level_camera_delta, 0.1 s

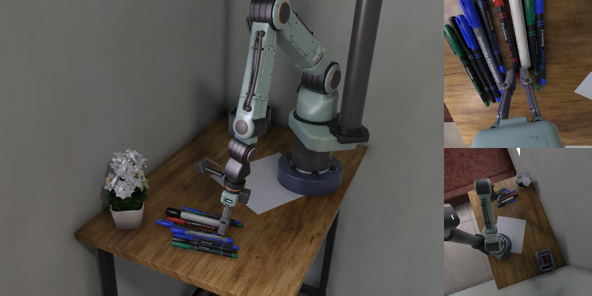R 15 643 844, -16 99 5, 28 0 96, 8. Camera 661, 1 47 88, 100 -2 0

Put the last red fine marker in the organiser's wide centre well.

R500489502500500500492
